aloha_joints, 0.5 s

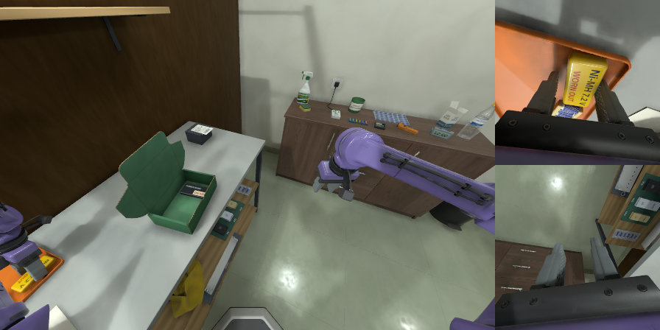R joints 106 66 84 118 -56 -106 86, 480 -254 183, 21 0 -98, 0 100 0, 39. L joints 133 36 -46 85 11 -54 128, 272 676 21, -31 8 -95, -24 -97 0, 55. Torso joints 751. Base. Head 0 44. Camera 132 1 621, 72 0 -69, 0 -100 0
[2.314, 0.628, -0.799, 1.485, 0.184, -0.938, 2.235, 0.58, 1.851, 1.155, 1.471, 2.064, -0.978, -1.849, 1.494, 0.41, 0.751, 0.000, 0.000, 0.000, 0.002, 0.767]

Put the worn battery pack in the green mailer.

[2.364, 0.600, -0.831, 1.507, 0.193, -0.967, 2.233, 0.36, 1.851, 1.158, 1.472, 2.066, -0.978, -1.848, 1.493, 0.41, 0.751, 0.000, 0.000, 0.000, 0.002, 0.767]
